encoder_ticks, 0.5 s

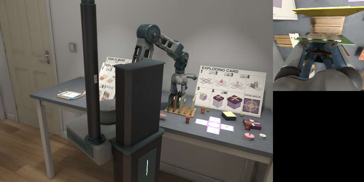R joints 102 2 7 118 -8 46 -163, -26 -519 108, 6 -16 -99, 42 90 -12, 12, tips 0 -15 157, 15 0 157, 0 15 158, -15 0 157. Torso joints 583. Base. Camera -679 553 557, 66 -68 -33, -71 -70 3
3210,2067,2127,3393,1957,2575,191,12,0,-15,157,15,0,157,0,15,158,-15,0,157,583,0,0,2048

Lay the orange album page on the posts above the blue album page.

3205,2078,2044,3271,1881,2777,271,0,0,-13,156,13,0,156,0,10,155,-13,0,156,583,0,0,2048
